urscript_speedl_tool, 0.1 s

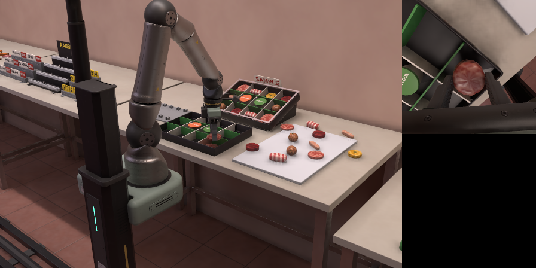R 30 697 1631, 0 100 0, 8 0 -100, 49. Base. Camera 762, -1 39 92, 100 3 0

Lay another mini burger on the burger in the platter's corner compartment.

speedl(in_tool([-0.004, 0.001, 0.054, 0.00, 0.00, 0.00]), a=5)
rq_move(143)
set_base([0.000, 0.000, 0.00])
